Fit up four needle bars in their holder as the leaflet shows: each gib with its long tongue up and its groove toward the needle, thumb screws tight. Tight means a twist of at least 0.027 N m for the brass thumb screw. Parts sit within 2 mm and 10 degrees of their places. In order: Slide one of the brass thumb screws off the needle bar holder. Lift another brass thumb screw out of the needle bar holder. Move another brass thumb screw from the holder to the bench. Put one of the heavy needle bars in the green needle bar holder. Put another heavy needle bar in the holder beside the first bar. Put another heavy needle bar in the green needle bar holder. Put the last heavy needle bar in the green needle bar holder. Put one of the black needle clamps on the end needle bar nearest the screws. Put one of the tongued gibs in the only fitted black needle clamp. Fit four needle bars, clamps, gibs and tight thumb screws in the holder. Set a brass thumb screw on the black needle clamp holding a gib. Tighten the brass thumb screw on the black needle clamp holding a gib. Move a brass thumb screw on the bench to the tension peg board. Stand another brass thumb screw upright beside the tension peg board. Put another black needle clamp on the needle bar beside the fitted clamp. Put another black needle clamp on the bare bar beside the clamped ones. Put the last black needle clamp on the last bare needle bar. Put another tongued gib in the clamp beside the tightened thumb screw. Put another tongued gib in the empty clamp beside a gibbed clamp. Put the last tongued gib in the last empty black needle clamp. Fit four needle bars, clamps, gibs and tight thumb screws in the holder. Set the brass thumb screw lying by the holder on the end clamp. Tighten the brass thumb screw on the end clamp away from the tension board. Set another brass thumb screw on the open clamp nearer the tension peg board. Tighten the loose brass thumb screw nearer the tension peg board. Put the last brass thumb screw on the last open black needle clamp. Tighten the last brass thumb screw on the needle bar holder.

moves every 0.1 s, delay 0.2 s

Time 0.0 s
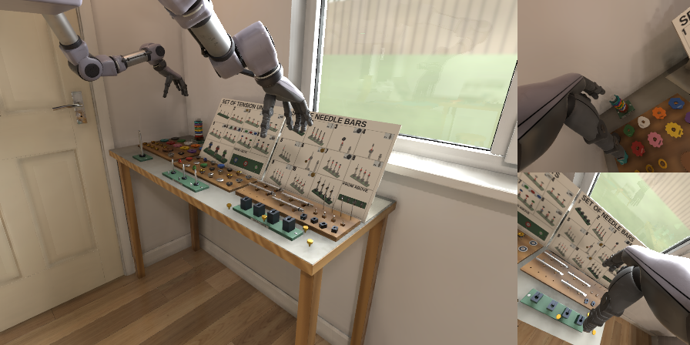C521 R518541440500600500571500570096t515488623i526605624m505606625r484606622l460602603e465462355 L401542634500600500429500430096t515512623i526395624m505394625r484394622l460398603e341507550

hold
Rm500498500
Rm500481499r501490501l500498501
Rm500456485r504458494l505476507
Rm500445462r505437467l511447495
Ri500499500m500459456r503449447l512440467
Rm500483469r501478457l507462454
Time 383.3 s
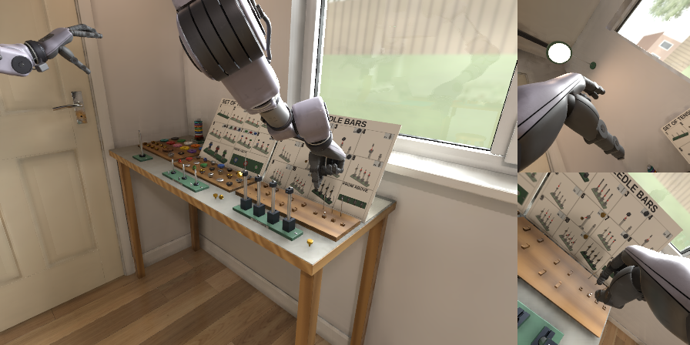C521 R547578438500600502566499575002t515534624i521559626m505543574r489540566l473538559e491494358 L371496506548537579468592476096t515512623i526395624m505394625r484394622l460398603e310479393

R508528501501528498500
R506528501501522499500
R503523501501515499500
R501516500500508499500
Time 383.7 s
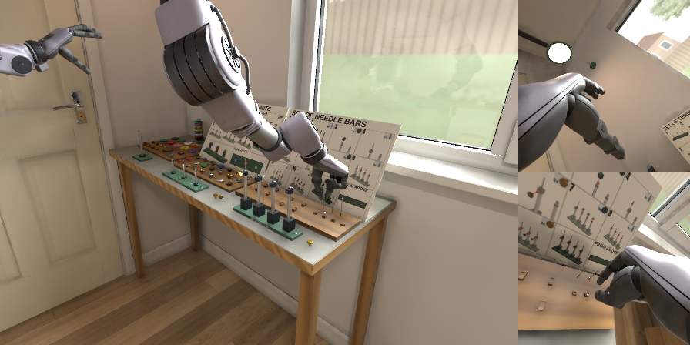C521 R552588439503600504593496537002t515534624i521559626m505543574r489540566l473538559e483504370 L371496506548537579468592476096t515512623i526395624m505394625r484394622l460398603e310479393

R500510500
hold
hold
hold
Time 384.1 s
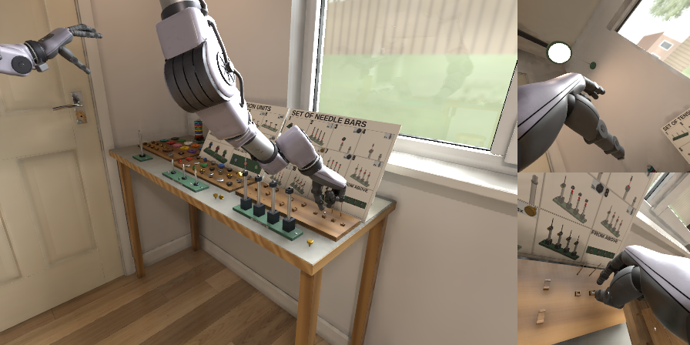C521 R552595439504600504597495524002t515534624i521559626m505543574r489540566l473538559e480507378 L371496506548537579468592476096t515512623i526395624m505394625r484394622l460398603e310479393

R500502500
R500504500
R500506500
R500507500
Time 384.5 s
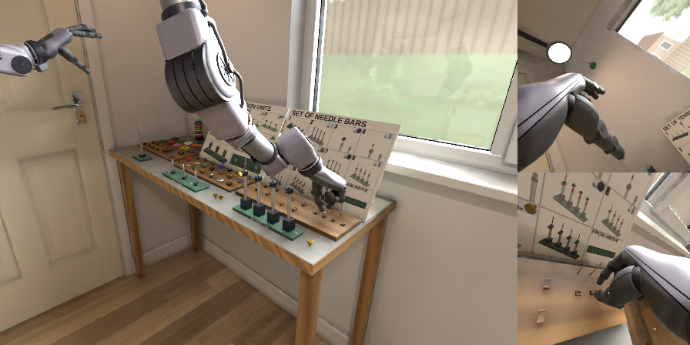C521 R552596439504600504597495524002t515534624i521559626m505543574r489540566l473538559e480507378 L371496506549537579468592476096t515512623i526395624m505394625r484394622l460398603e310479393

R500507501
R499506500
R499505500
R500503500
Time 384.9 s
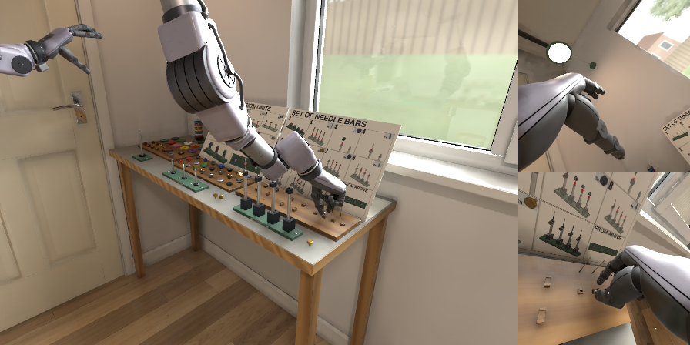C521 R552599439504600504597495524002t515534624i521559626m505543574r489540566l473538559e480508381 L371496506548537579468592476096t515512623i526395624m505394625r484394622l460398603e310479393

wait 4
R500500499
hold
hold
hold
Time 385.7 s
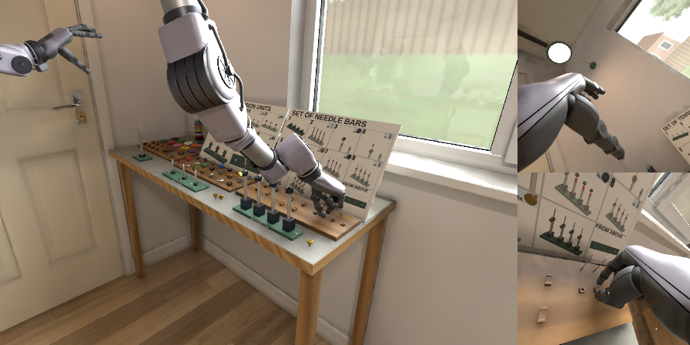C521 R552600439504600504597495524002t515534624i521559626m505543574r489540566l473538559e480508381 L371496506549537579468592476096t515512623i526395624m505394625r484394622l460398603e310479393

Rt500503500i499496500
Rt500504500i499494500
Rt500504500i499494500
Rt500504500i499494499
Rt500504500
Ri500498500
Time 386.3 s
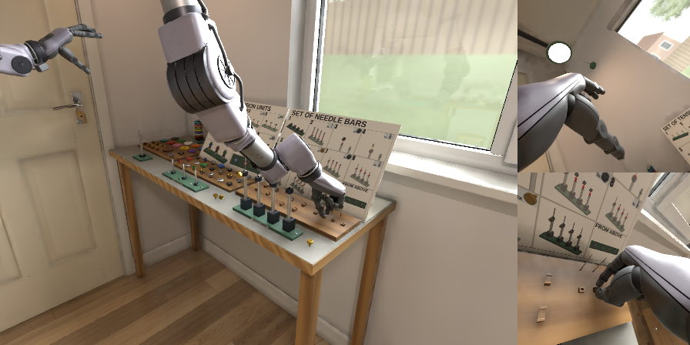C521 R552600439504600504597495524000t515538624i521554626m505543574r489540566l473538559e480508381 L371496506549537579468592476096t515512623i526395624m505394625r484394622l460398603e310479393

Rt501504498i500495498m500500499r500500499l500500499
Rm500500497r500500497l500500498
Rt501504499i499493498l500500497
Rt501505499m500500497r500500497
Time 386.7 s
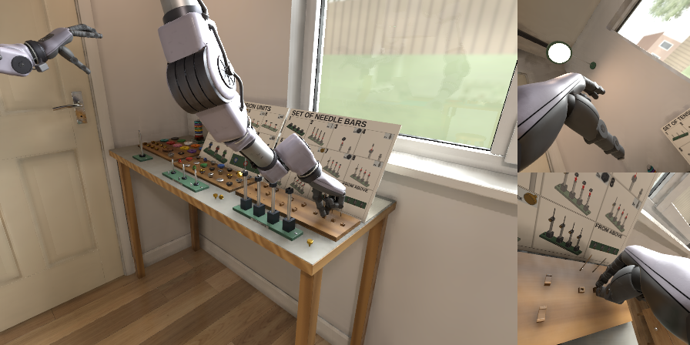C521 R552600439504600504597495524000t514540625i521552626m505544574r489540566l473538559e480508381 L371496506549537579468592476096t515512623i526395624m505394625r484394622l460398603e310479393

R499498500m500500497l500501498
R499495500r500501498
R500493500
R501490499498498500500
